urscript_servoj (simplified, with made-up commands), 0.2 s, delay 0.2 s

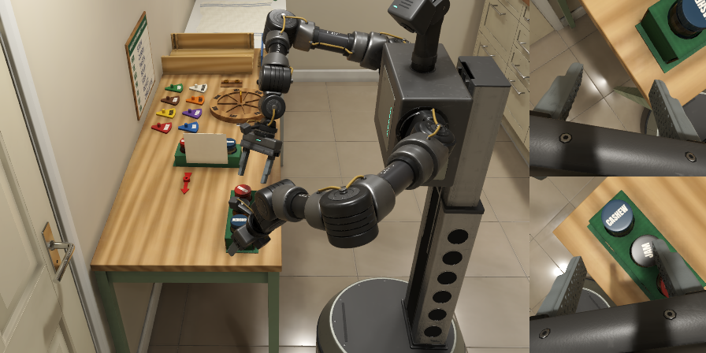R joints 104 6 -104 105 -50 -9 -53, 510 85 199, 25 45 -86, 87 -48 0, 68. L joints 105 59 -125 118 -36 -9 -81, 525 298 123, 37 -36 -85, -70 -72 0, 68. Torso joints 735. Base. Camera 402 1383 1141, 5 -81 -59, -100 -5 -1
right: servoj([1.8114, 0.1054, -1.8188, 1.8257, -0.8677, -0.1599, -0.9176])
right: rq_move(98)
left: servoj([1.8325, 1.0229, -2.1794, 2.0512, -0.6284, -0.1515, -1.4208])
left: rq_move(98)
set_torso([0.735])
set_base([0.000, 0.000, 0.0000])

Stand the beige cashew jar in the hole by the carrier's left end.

halt
